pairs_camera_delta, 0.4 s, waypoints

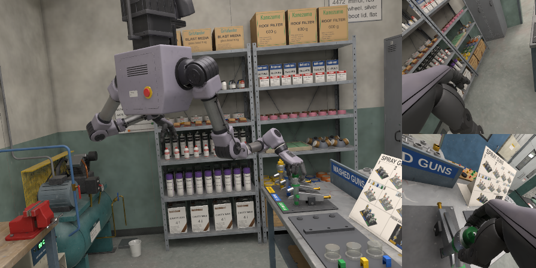R 449 210 1546, 8 99 13, 72 3 -69, 37, tips 13 19 124, 23 71 125, 5 71 125, -12 43 56, -28 40 51. L -191 28 1922, 8 99 13, -64 15 -76, 96, tips 15 12 123, 26 -105 124, 5 -106 125, -16 -106 122, -40 -102 103. Base. Camera 583, -8 -99 -13

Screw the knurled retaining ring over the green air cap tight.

R: position x=+1 y=-1 z=+1 rotation rx=-0.3 ry=+0.4 rz=+0.5 grip=-12 thumb thumb_x=+0 thumb_y=-1 thumb_z=+0 index index_x=+0 index_y=+1 index_z=+0 middle middle_x=+0 middle_y=+1 middle_z=+0 ring ring_x=+0 ring_y=+0 ring_z=+0 little little_x=+0 little_y=-1 little_z=+1 | L: position x=+1 y=+0 z=+0 | base forward=+0 left=+0 turn_left=+0.0
